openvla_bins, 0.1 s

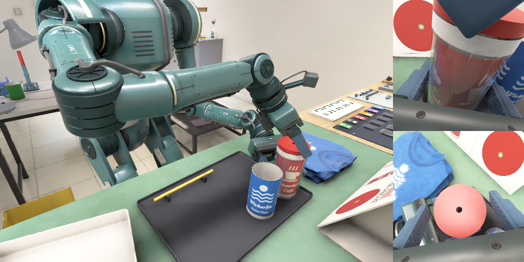R 236 24 540, 59 69 43, 8 48 -87, 86. L 236 111 583, 27 68 -68, -96 13 -25, 72. Base. Camera 435, 0 -88 -47

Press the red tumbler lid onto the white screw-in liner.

128 124 126 128 128 128 200 128 128 128 128 128 128 159 128 128 128
